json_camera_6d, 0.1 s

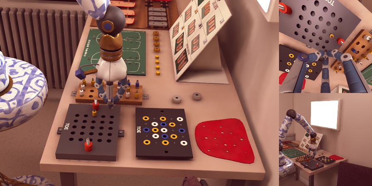R -84 21 1034, -5 81 59, 2 -59 81, 7, tips 0 -12 146, 10 6 146, -10 6 146. Base. Camera 702, 4 -81 -58
{"arm": {"position": [-0.084, 0.021, 1.034], "rotation": [-0.999, -0.050, -0.014, 0.018, -0.588, 0.809], "gripper": 0.007, "thumb": [0.000, -0.012, 0.146], "index": [0.010, 0.006, 0.146], "middle": [-0.010, 0.006, 0.146]}, "base": [0.000, 0.000, 0.000]}

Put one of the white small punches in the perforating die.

{"arm": {"position": [-0.082, 0.038, 1.038], "rotation": [-0.998, -0.068, 0.012, 0.049, -0.580, 0.813], "gripper": 0.000, "thumb": [0.000, -0.004, 0.142], "index": [0.000, 0.000, 0.141], "middle": [0.000, -0.001, 0.140]}, "base": [0.000, 0.000, 0.000]}
